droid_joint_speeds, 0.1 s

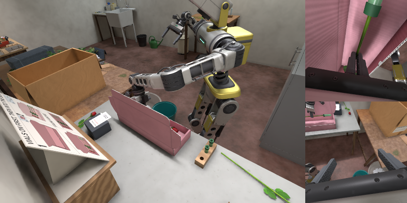R joints -38 39 86 144 -74 90 -35, 251 -362 1129, 71 33 -63, 60 -75 28, 110. L joints 86 24 -108 78 -97 93 15, 477 195 902, -12 39 -91, -67 -71 -22, 5. Torso joints 462. Base. Camera 410 885 1535, 2 -78 -62, -99 6 -11

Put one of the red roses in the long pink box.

[0.00, 0.00, 0.00, 0.00, 0.00, 0.00, 0.00, 0.00, -0.01, 0.00, -0.09, 0.05, -0.17, -0.05, 0.04, 1.00, 0.000, 0.000, 0.000, 0.00]
